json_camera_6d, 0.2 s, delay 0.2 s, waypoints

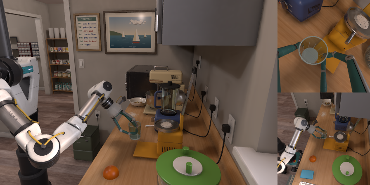R -15 210 979, 66 71 26, 8 27 -96, 42, tips 0 -72 198, 3 2 197, -6 2 199. Camera 571, 0 -96 -27
{"arm": {"position": [-0.015, 0.210, 0.979], "rotation": [0.751, -0.649, -0.124, 0.079, 0.274, -0.958], "gripper": 0.042, "thumb": [0.000, -0.072, 0.198], "index": [0.003, 0.002, 0.197], "middle": [-0.006, 0.002, 0.199]}}

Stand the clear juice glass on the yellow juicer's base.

{"arm": {"position": [-0.025, 0.228, 0.930], "rotation": [0.752, -0.590, -0.295, -0.157, 0.274, -0.949], "gripper": 0.045, "thumb": [0.000, -0.053, 0.199], "index": [-0.014, -0.008, 0.188], "middle": [0.009, -0.016, 0.189]}}
